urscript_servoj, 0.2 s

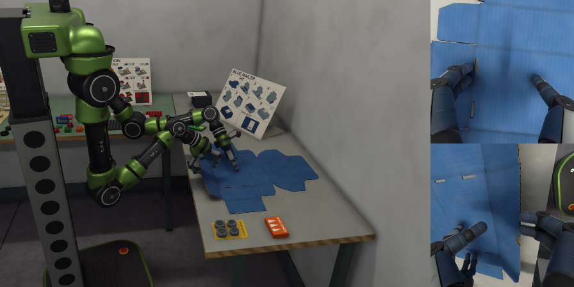R joints -18 -8 128 -28 -71 -150, 487 -157 849, 26 -7 -96, -93 24 -27, 47, tips 0 -31 130, 12 32 131, -12 32 131. L joints -24 27 80 34 -77 93, 647 -86 821, 42 -7 -90, -23 -97 -4, 99, tips 0 58 145, 12 -57 147, -12 -60 145. Torso joints 540. Base. Camera -28 -1274 1613, 39 80 -46, 91 -42 4
servoj([-0.3217, -0.1395, 2.2326, -0.4935, -1.2472, -2.6167]) # right
rq_move(161) # right
set_thumb([0.000, -0.031, 0.130]) # right
set_index([0.012, 0.032, 0.131]) # right
set_middle([-0.012, 0.032, 0.131]) # right
servoj([-0.4267, 0.4626, 1.3917, 0.5902, -1.3479, 1.6149]) # left
rq_move(54) # left
set_thumb([0.000, 0.058, 0.145]) # left
set_index([0.012, -0.057, 0.147]) # left
set_middle([-0.012, -0.060, 0.145]) # left
set_torso([0.540])
set_base([0.000, 0.000, 0.0000])

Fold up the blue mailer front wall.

servoj([-0.2980, -0.0885, 2.2209, -0.4762, -1.2667, -2.6558]) # right
rq_move(196) # right
set_thumb([0.000, -0.031, 0.129]) # right
set_index([0.012, 0.023, 0.128]) # right
set_middle([-0.012, 0.022, 0.128]) # right
servoj([-0.4296, 0.4597, 1.3428, 0.5814, -1.3284, 1.5950]) # left
rq_move(56) # left
set_thumb([0.000, 0.058, 0.146]) # left
set_middle([-0.012, -0.057, 0.147]) # left
set_torso([0.538])
